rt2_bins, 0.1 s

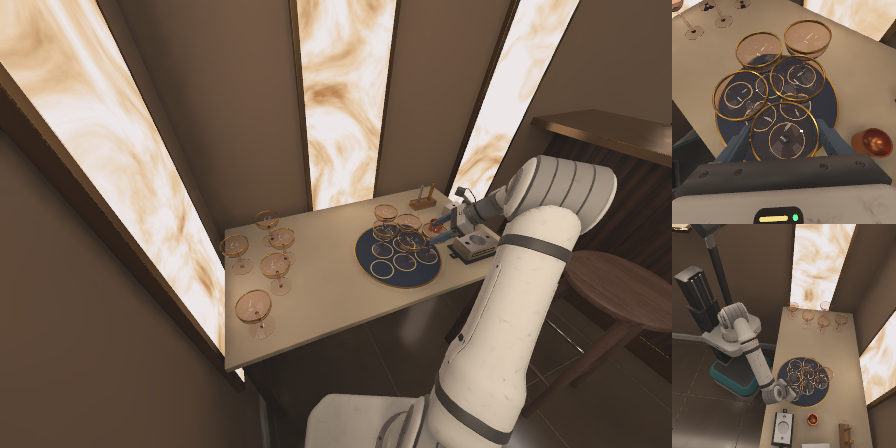R 625 -162 125, 22 62 -76, 94 -34 -1, 88. Base. Head 3 40. Camera 9 154 662, 77 3 -64, 4 -100 0

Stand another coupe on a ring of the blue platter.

0 128 128 126 128 128 128 60 128 128 128 128 128
